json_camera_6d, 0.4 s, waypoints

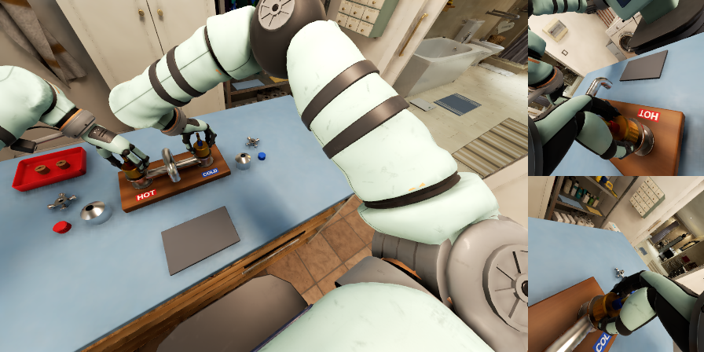R -186 -87 519, -8 60 79, 71 -52 47, 38, tips 12 13 105, 20 64 105, 5 63 106. L -343 -23 456, -8 60 79, -100 -6 -6, 38, tips 13 -14 104, 20 -65 106, 5 -64 106. Base. Camera 467, 8 -60 -79
{"right": {"position": [-0.186, -0.087, 0.519], "rotation": [-0.695, -0.605, 0.389, 0.715, -0.522, 0.466], "gripper": 0.038, "thumb": [0.012, 0.013, 0.105], "index": [0.020, 0.064, 0.105], "middle": [0.005, 0.063, 0.106]}, "left": {"position": [-0.343, -0.023, 0.456], "rotation": [-0.014, 0.796, -0.605, -0.996, -0.062, -0.059], "gripper": 0.038, "thumb": [0.013, -0.014, 0.104], "index": [0.020, -0.065, 0.106], "middle": [0.005, -0.064, 0.106]}, "base": [0.000, 0.000, 0.000]}

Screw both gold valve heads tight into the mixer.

{"right": {"position": [-0.186, -0.087, 0.520], "rotation": [-0.922, -0.346, 0.173, 0.380, -0.720, 0.581], "gripper": 0.049, "thumb": [0.012, 0.008, 0.105], "index": [0.020, 0.069, 0.105], "middle": [0.005, 0.070, 0.106]}, "left": {"position": [-0.343, -0.023, 0.456], "rotation": [0.387, 0.751, -0.535, -0.918, 0.258, -0.302], "gripper": 0.049, "thumb": [0.013, -0.008, 0.104], "index": [0.020, -0.070, 0.106], "middle": [0.005, -0.071, 0.106]}, "base": [0.000, 0.000, 0.000]}
